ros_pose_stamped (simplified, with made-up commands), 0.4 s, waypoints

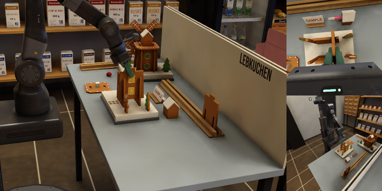R 469 -79 183, 43 0 -90, -1 -100 0, 8. Base. Camera -9 -1570 775, 31 86 -40, 95 -32 4
pose: {position: {x: 0.4691, y: -0.0789, z: 0.1832}, orientation: {x: 0.975, y: -0.007, z: 0.223, w: 0.001}}
gripper: {position: 0.0078}
base: {forward: 0.0000, left: 0.0000, turn_left: 0.000}

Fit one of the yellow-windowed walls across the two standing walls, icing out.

pose: {position: {x: 0.4685, y: -0.0793, z: 0.1574}, orientation: {x: 0.974, y: -0.007, z: 0.227, w: 0.001}}
gripper: {position: 0.0268}
base: {forward: 0.0001, left: 0.0000, turn_left: 0.000}
